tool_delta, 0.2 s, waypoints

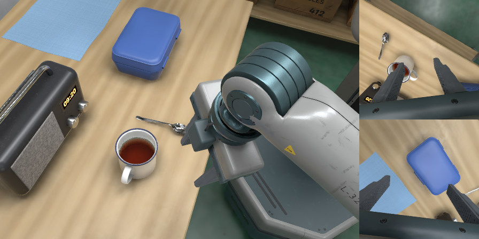R -78 447 721, 0 100 0, 47 0 -89, 128. L 65 502 248, -16 98 15, 32 20 -93, 65. Camera 1483, 6 83 55, 100 -7 0

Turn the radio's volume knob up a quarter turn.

R500500500 L438451534523488516481
